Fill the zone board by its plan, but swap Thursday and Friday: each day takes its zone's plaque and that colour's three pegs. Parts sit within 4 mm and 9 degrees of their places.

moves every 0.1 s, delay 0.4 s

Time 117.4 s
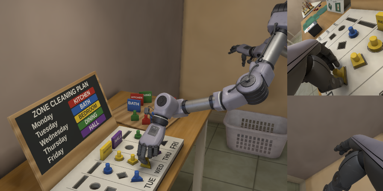C523 R647635729492573567439443555096t515488623i526605624m505606625r484606622l460602603e742627651 L504672505497600499554502584025t515474624i522433625m505433625r489460566l473462559e596600506

L510500555501507499500
L509500554500507499500
L509500554500508499500
L510501555500508499500
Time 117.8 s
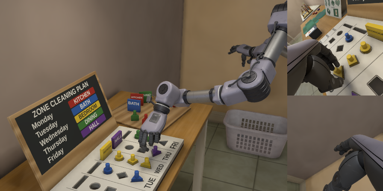C523 R647635728492573567439443555096t515488623i526605624m505606625r484606622l460602603e742627651 L506663516497600499557503582025t515474624i522433625m505433625r489460566l473462559e596598504

L510501554500509500500
L509501554500509500500
L509500554500509499500
L510500555501509499500
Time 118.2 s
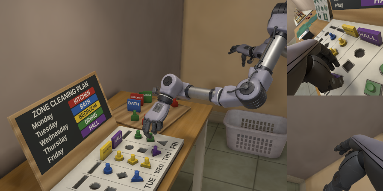C523 R647635729492573568439443555096t515488623i526605624m505606625r484606622l460602603e742627651 L510663539498600500566501575025t515474624i522433625m505433625r489460566l473462559e600611517

L510501554501508499500
L510502553500507499500
L509502553500507500500
L508503550500506500500
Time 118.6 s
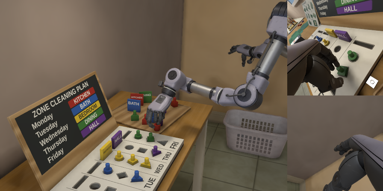C523 R647635729492573568439443555096t515488623i526605624m505606625r484606622l460602603e742627651 L514663562499600499575501566025t515474624i522433625m505433625r489460566l473462559e604621536

L508504544500505500500
L506505533
L504506520500502500500
L502504511
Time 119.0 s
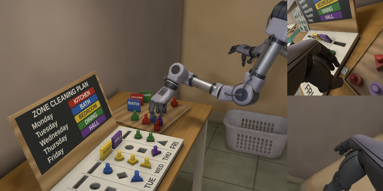C523 R647635729492573568439443555096t515488623i526605624m505606625r484606622l460602603e742627651 L518663584500600500582500558025t515474624i522433625m505433625r489460566l473462559e608626556

hold
hold
L500501499
hold
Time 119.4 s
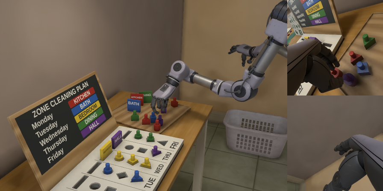C523 R647635729492573568439443555096t515488623i526605624m505606625r484606622l460602603e742627651 L521665599500600499585500553025t515474624i522433625m505433625r489460566l473462559e611626569

L500504500501500500500
L500509499
L500513499
L501515499
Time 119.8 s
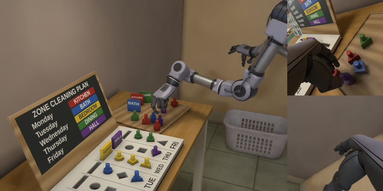C523 R647635729492573567439443555096t515488623i526605624m505606625r484606622l460602603e742627651 L521666600500600500585500553025t515474624i522433625m505433625r489460566l473462559e611626570

L500514500501500500500t500497500i500502500m500503500
L500512500t500496500i500504500m500504500
L500508500t500496500m500505500
L500504501t500496500i500504500m500505500
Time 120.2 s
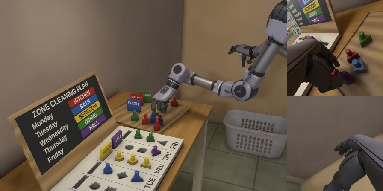C523 R647635729492573567439443555096t515488623i526605624m505606625r484606622l460602603e742627651 L521669600500600500585500553025t515474624i522433625m505433625r489460566l473462559e612627569

L500502501t500496500i500504500m500505500
Lt500496500i500504500m500505500
Lt500496500i500504500m500505500
Lt500501500i500504500m500499500
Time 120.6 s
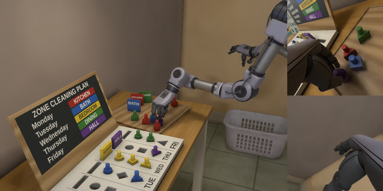C523 R647635729492573567439443555096t515488623i526605624m505606625r484606622l460602603e742627651 L521674600500600501585499553018t515470624i522437625m505437625r489460566l473462559e612627569

Lt500499500i500501500m500501500
Lt501491497i500503499m500504498r500500499l500500499
Lt502484495i500505498m500508497r500500497l500500497
L500497499t501489497i500504499m500505498
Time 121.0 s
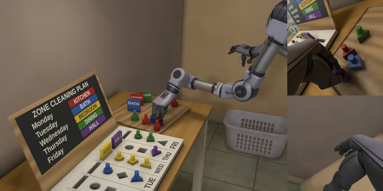C523 R647635729492573567439443555096t515488623i526605624m505606625r484606622l460602603e742627651 L521675600500600501585499553011t515467625i522441625m505442626r489460566l473462559e612627569

L500490499t501489497i500505498m500506497r500500497
L498479497t501487496i500506498r500500497l500500498
L496467494m500507497l500500498
L491461485m500506497r500500497l500500498
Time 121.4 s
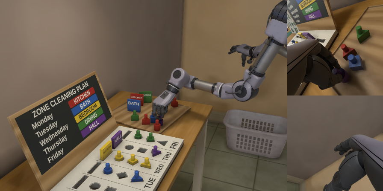C523 R647635729492573567439443555096t515488623i526605624m505606625r484606622l460602603e742627651 L521675600500600501585499553008t515466624i521441625m505443625r489460564l473462557e612627569

L485462474r500499497l500499498
L480472464499500500500l500499498
L476482457r500499498l500499498
L475491455500500501500r500499498l500499498
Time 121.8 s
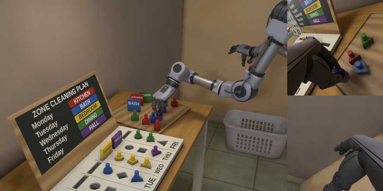C523 R647635729492573567439443555096t515488623i526605624m505606625r484606622l460602603e742627651 L520664598500600501585499553008t515466624i521441625m505443625r489460561l473462555e611626568

L474496453
L473500452499500501500
L473501452499500501500t501485495i499507497m500507497r500499499l500499499
L474502454t502483494i499508497m500508496
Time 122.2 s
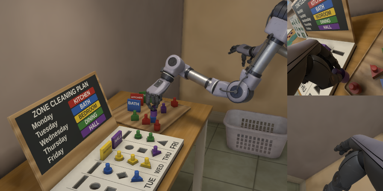C523 R647635729492573567439443555096t515488623i526605624m505606625r484606622l460602603e742627651 L511654583500600501585500553008t515466624i521441625m505443625r488459557l473461552e602624556

L474503453500500501500t502482493i499509496m500509495
L474508453500500502500m500509496
L475513455
L479519462
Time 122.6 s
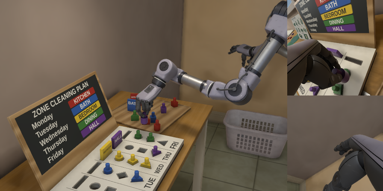C523 R647635729492573567439443555096t515488623i526605624m505606625r484606622l460602603e742627651 L500654563498600500585501553008t515465624i521442625m505443625r488457556l472460551e595617538

L485523472
L491524483499500501500
L497520494
L499513500
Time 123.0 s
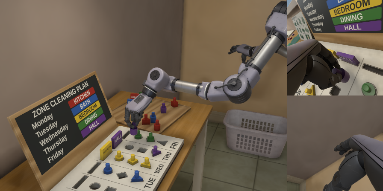C523 R647635729492573567439443555096t515488623i526605624m505606625r484606622l460602603e742627651 L490658544497600500585502553007t515465624i521441625m505443625r488457556l472459551e590609527

Lt501489497i500506498m500507497
L500502500
hold
Lt501488496
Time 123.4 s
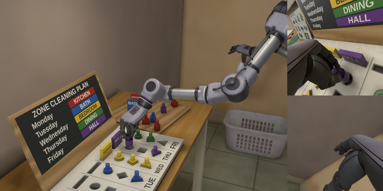C523 R647635729492573567439443555096t515488623i526605624m505606625r484606622l460602603e742627651 L486667537497600500585503553007t515465624i521441625m505443625r488457556l472459551e588609528

L500501501499500499500
L500503501498500498500
L500504501498500498500
L500505501
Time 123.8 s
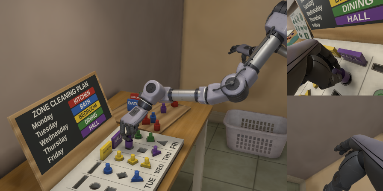C523 R647635729492573567439443555096t515488623i526605624m505606625r484606622l460602603e742627651 L486667537496600500585503553008t515466624i521441625m505443625r488457556l472459551e588610529

L501505500
L500505500
L500505500
L500505500
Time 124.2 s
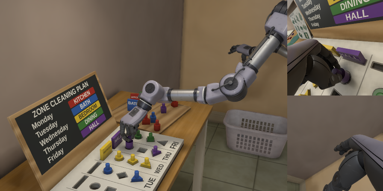C523 R647635729492573567439443555096t515488623i526605624m505606625r484606622l460602603e742627651 L486669538499600497585503553008t515465624i521441625m505443625r488457556l472459551e587610532

L500505500
L500505500
L500504500t500494498i500503499m500503498
L500504500t500501500i500501500m500501500
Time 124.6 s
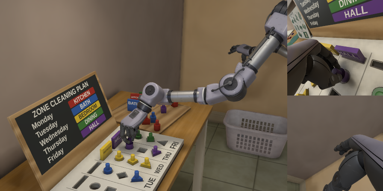C523 R647635729492573567439443555096t515488623i526605624m505606625r484606622l460602603e742627651 L486671538499600497585503553008t515465624i521441625m505443625r488457556l472459551e587610533

L500504500i500499500m500499500
Li500499500
Lt500500499i500498500m500499500
Lt500501500m500499500
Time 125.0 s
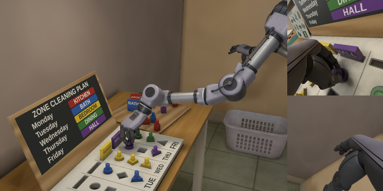C523 R647635729492573567439443555096t515488623i526605624m505606625r484606622l460602603e742627651 L486673538499600497585503553009t515466624i521441625m505443625r488457556l472459551e587611534

Lt500505500i501495500m500494500
Lt500506500i501494500m500490499r500502505l500501504
Lt500505500m500492499r500503506
Lm500497500r500502508l500501504
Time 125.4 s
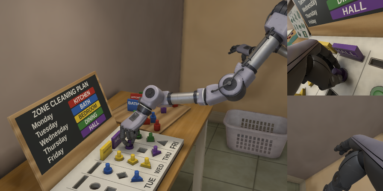C523 R647635729492573567439443555096t515488623i526605624m505606625r484606622l460602603e742627651 L486674538498600497585503553012t515467624i522439625m505441625r488457556l472459551e587611535

L500494500r500501506l500501504
L500487501l500501504
L503479508r500500502l500501504
L507474518l500501502
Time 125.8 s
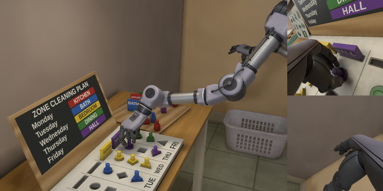C523 R647635729492573567439443555096t515488623i526605624m505606625r484606622l460602603e742627651 L486674538498600497585503553025t515473624i522434625m505432625r489460561l472460554e587611535

L513480532l500501501
L518489544500500499500
L521497551
L521500551
